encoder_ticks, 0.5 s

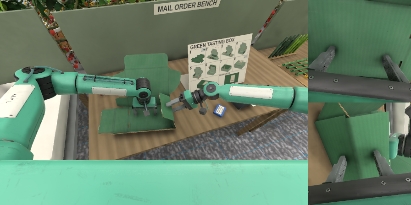R joints 74 53 -104 110 131 -31 13, 478 -92 86, -7 84 -54, -5 54 84, 58. L joints 75 25 -102 105 74 -76 83, 484 49 15, -4 0 -100, -1 100 0, 100. Torso joints 637. Base. Head 0 55. Camera 125 -1 637, 57 0 -82, 0 -100 0
2887,2654,866,3302,3543,1690,2199,58,2904,2335,887,3238,2890,1179,2996,100,637,0,0,2048,2048,2674

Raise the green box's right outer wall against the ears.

2904,2743,866,3278,3553,1586,2145,66,2898,2333,883,3231,2891,1185,2988,100,636,0,0,2048,2048,2674
